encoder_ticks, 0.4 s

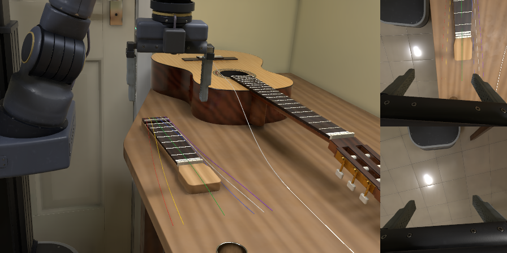R joints -38 38 7 68 -19 89 47, 442 57 1006, 0 0 -100, 0 100 0, 110. L joints 21 2 -1 97 -19 74 -19, 355 417 948, 0 0 -100, 0 100 0, 110. Torso joints 393. Camera 1082 314 1174, -91 18 -36, 17 98 6
1618,2486,2128,2816,1835,3057,2579,110,2292,2068,2031,3157,1830,2885,1837,110,393

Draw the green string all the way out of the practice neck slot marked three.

1618,2487,2128,2814,1835,3059,2578,110,2303,2088,2021,3151,1833,2866,1831,70,393
